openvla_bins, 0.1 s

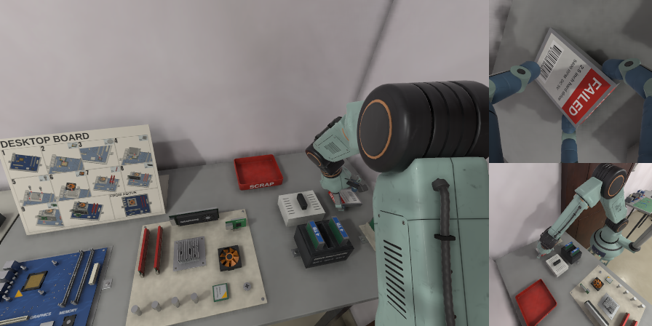R 340 110 764, 49 58 65, -85 48 21, 73, tips 0 -43 147, 40 21 146, -40 21 146. Base. Camera 633, 0 -74 -67

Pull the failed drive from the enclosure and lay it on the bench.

127 130 129 128 128 128 104 128 128 128 127 129 128 129 129 128 128 128 128
